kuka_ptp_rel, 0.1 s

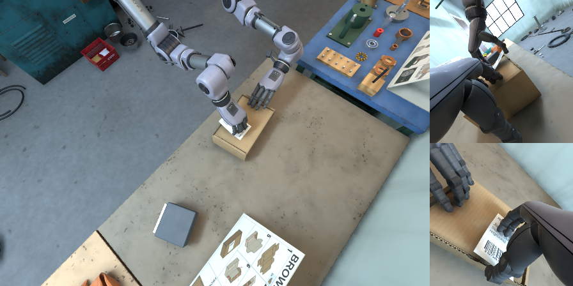R joints 33 -7 83 -2 -86 -8, 623 -209 96, -12 -2 -99, 98 16 -12, 63, tips 14 1 123, 23 79 125, 5 79 125, -14 79 121, -35 80 110. L joints 47 -12 47 51 -81 -81, 620 -43 62, 4 -40 -91, -6 91 -41, 96, tips 15 12 123, 26 -105 125, 5 -107 125, -16 -106 122, -40 -102 103. Torso joints 445. Base. Camera 843 -496 802, -28 22 -93, 72 69 -5

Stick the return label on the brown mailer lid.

R: PTP_REL {A1 -0.18, A2 -0.02, A3 0.32, A4 -0.02, A5 -0.14, A6 -0.02}
R: GRIP(56.6)
R: SET_thumb({thumb_x 0.3, thumb_y 1.2, thumb_z 0.3})
R: SET_index({index_x 0.1, index_y -2.0, index_z 0.0})
R: SET_middle({middle_x 0.0, middle_y -1.1, middle_z 0.0})
R: SET_ring({ring_x -0.1, ring_y -2.1, ring_z 0.1})
R: SET_little({little_x -0.3, little_y -2.3, little_z 0.0})
L: GRIP(88.0)
L: SET_index({index_x -0.2, index_y -1.9, index_z -1.3})
